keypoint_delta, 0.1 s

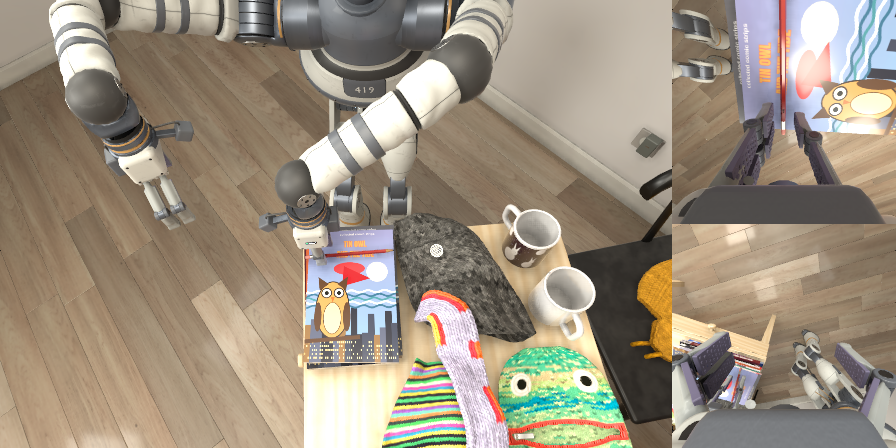R -343 607 400, 0 100 0, -38 0 92, 120. L -103 740 341, 1 100 0, 5 0 -100, 26. Camera 829, -9 88 47, 100 10 0

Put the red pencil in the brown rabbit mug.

R500500500 L501515500500500500500500500
